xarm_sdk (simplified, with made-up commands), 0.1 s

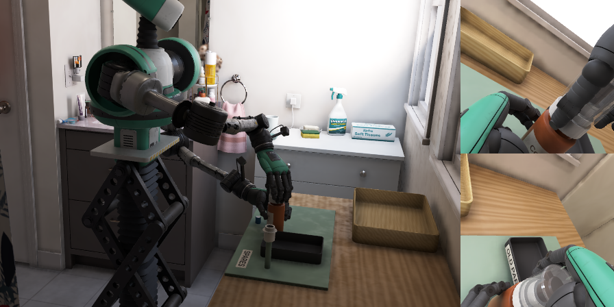R 441 -44 983, 0 0 -100, 74 -67 0, 57, tips 15 11 124, 22 83 126, 4 82 125, -12 84 122, -28 86 109. L 441 -39 914, 40 -86 -33, -91 -42 0, 45, tips 15 -15 125, 24 -74 125, 6 -75 125, -10 -43 56, -22 -42 51. Base. Camera 657 -1541 1529, -23 94 -27, 97 25 4
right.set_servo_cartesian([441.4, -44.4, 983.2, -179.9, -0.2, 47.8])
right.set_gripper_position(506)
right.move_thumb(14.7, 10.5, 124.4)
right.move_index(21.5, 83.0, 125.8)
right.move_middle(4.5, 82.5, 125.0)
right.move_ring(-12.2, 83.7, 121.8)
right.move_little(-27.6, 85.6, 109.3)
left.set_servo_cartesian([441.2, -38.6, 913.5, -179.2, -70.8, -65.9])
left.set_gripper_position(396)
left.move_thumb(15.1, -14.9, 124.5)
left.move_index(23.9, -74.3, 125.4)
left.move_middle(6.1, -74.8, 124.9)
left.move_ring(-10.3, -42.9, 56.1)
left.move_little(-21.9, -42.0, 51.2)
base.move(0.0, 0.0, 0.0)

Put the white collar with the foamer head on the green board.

right.set_servo_cartesian([441.8, -44.0, 983.0, -180.0, 0.3, 48.2])
right.set_gripper_position(440)
right.move_thumb(14.7, 15.5, 124.4)
right.move_index(20.5, 79.0, 124.8)
right.move_middle(4.5, 77.5, 125.0)
right.move_ring(-12.2, 78.7, 121.8)
right.move_little(-27.6, 80.6, 109.3)
left.set_servo_cartesian([441.4, -38.6, 912.6, -179.4, -70.8, -65.8])
left.set_gripper_position(259)
left.move_thumb(17.8, -59.1, 110.2)
left.move_index(21.5, -52.5, 119.5)
left.move_middle(5.4, -54.0, 117.9)
left.move_ring(-10.7, -42.5, 55.6)
left.move_little(-21.2, -41.3, 52.0)
base.move(0.1, -0.1, 0.0)
